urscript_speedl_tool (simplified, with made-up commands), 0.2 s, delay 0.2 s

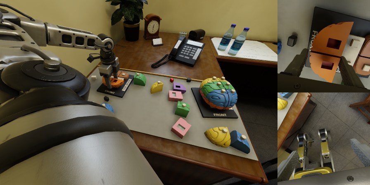R 307 128 -64, 0 100 0, 58 0 -81, 110. L -140 407 489, 0 100 0, 32 0 95, 64. Base. Head 54 45. Camera 1231, 0 71 71, 100 0 0

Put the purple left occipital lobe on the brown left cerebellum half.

right: speedl(in_tool([0.000, 0.000, 0.000, 0.00, 0.00, 0.00]), a=5)
right: rq_move(0)
left: speedl(in_tool([-0.158, 0.051, -0.113, 0.00, -0.01, 0.63]), a=5)
left: rq_move(106)
set_base([0.000, 0.000, 0.00])
set_head([0.00, 0.00])
